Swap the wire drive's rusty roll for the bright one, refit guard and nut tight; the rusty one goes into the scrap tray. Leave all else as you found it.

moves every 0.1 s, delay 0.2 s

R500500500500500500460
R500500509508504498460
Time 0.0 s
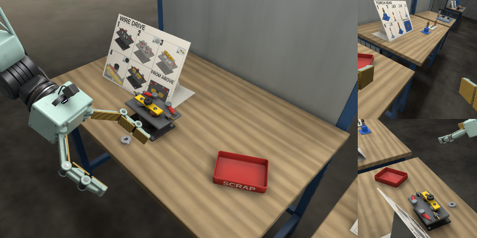C542 R471639363578547460459491409176e380484386

R500501522520511495460
R499502532530518493460
R500503537536523493460
R500502538539526493460
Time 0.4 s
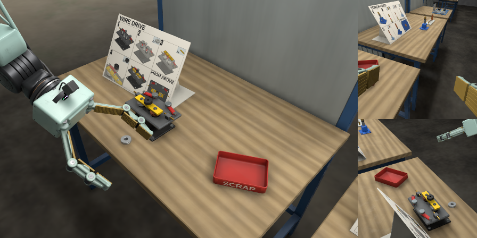C542 R471639371576552461445518418145e376482389

R500502537539527492460
R501502536538528493500
R501503535537529494500
R501502533536531494500
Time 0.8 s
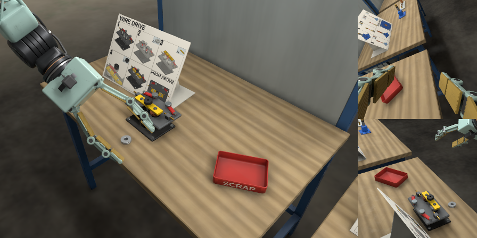C542 R471640387567564463426561471090e370480393

R501503533535532494500
R501503532534533494500
R501503531533534495500
R501503531532535496500
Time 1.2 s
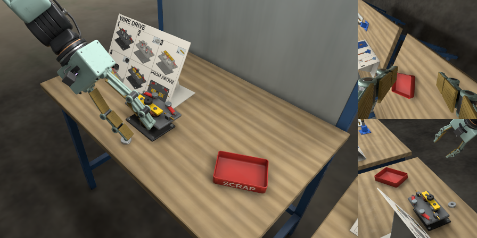C542 R471642402558575468438566543090e368479395

R502503530530536497500
R502503530529538498500
R501504530528539498500
R501505530526540498500
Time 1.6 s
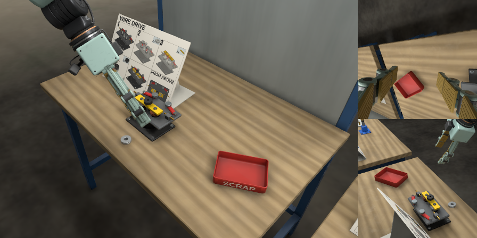C542 R472643416547585474483537591090e369480397

R502505530524541499500
R502505530523542500500
R501505529522542501500
R501505530521543502500
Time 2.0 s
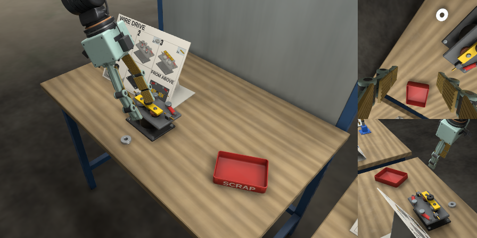C542 R472645430535592480545502589090e373484400

R502505531519544502500
R502507531517544503500
R501507531516544504500
R501507532515545505500
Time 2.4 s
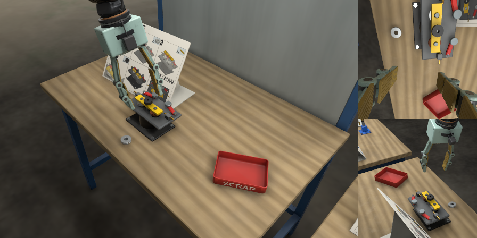C542 R473647444522597487591485539090e379489405

R501507534513545505500
R501509535511544506500
R501509535509543507500
R501510529507537506500
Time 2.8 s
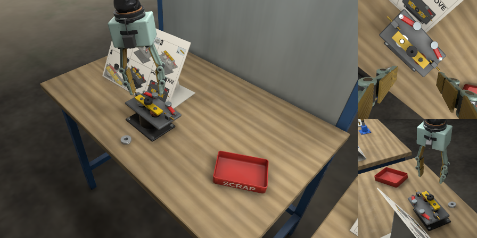C542 R473650459509599494594490468090e386497410

R501509522505527505500
R500506512504515503500
R500504504502505501500
hold
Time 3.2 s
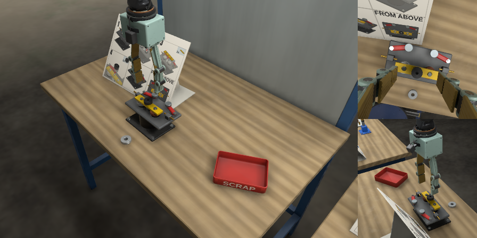C542 R474653470500600499572499431090e392504415

hold
hold
hold
R499509495500501500460
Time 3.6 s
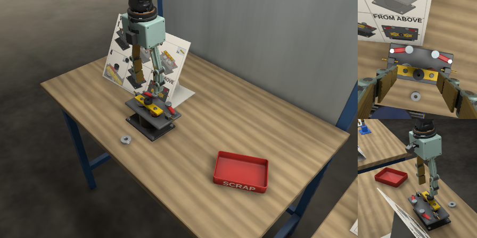C542 R474653470500600500572500431090e392504415

R497519491500501500460
R496525491501501500460
R497524494501501500466
R499522497
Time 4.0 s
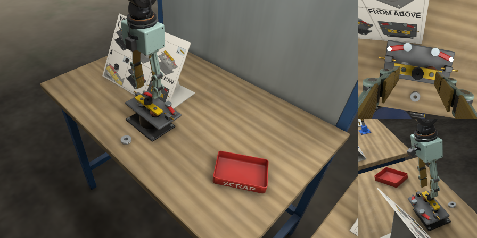C542 R472662466500600500571500429059e394505414

R500519499
R500510500
hold
hold
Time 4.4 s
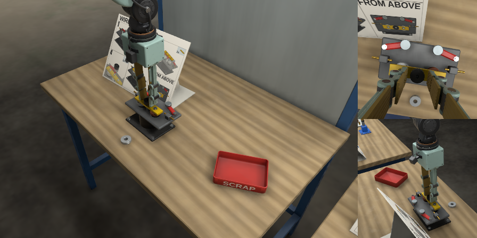C542 R472668466500600500571500429046e396508416

R500500499500500500460
R500500499500500500460
R500500500500500500460
R500500500500500500464
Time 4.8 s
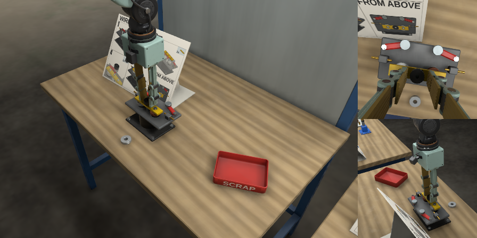C542 R472668466500600500571500429036e396508416

hold
hold
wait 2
R500500500500482500500
R500500500500465500500
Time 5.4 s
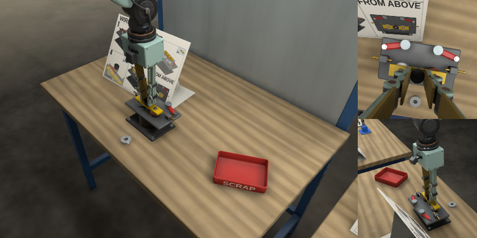C542 R472668466500600501571500429031e396508416

R500500500500460500500
R500500500500461500500
R500500500500461500500
R500500500500461500500
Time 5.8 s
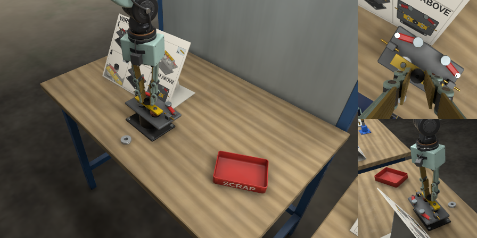C542 R472668466500600500599500486031e396508416

R500500500500461499500
R500500500500461499500
R500500500500461500500
R500500500500460499500
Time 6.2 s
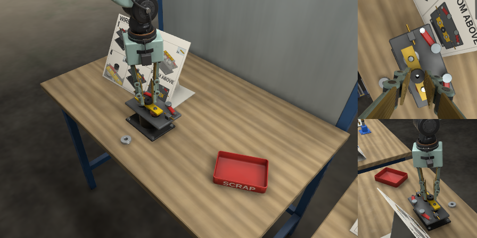C542 R472668466500600500589500545031e396508416

R500500500500460499500
R500500500500461500500
R500500500500461500500
R500500500500461500500
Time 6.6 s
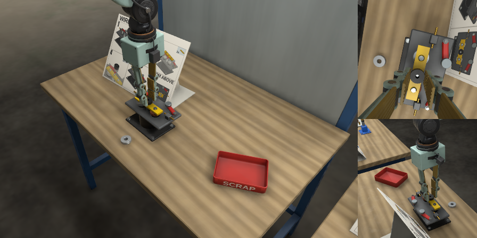C542 R472668466500600500547500588031e396508416

R500500500500461500500
R500500500500461500500
R500500500500461500500
R500500500500461500500
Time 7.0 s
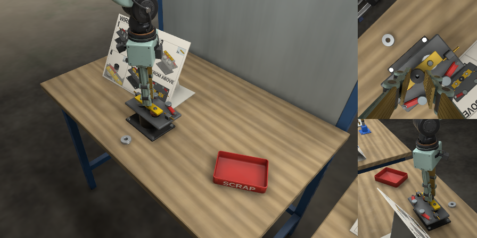C542 R472668466500600500496500600031e396508416

R500500500500461500500
R500500500500460500500
R500500500500460500500
R500500500500461500500
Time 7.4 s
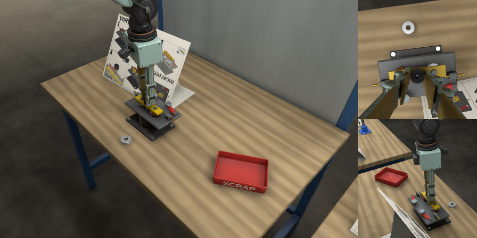C542 R472668466500600500433500575031e396508416

R500500499500461500500
R500500499500460500500
R500500500500461500500
R500500500500461500500
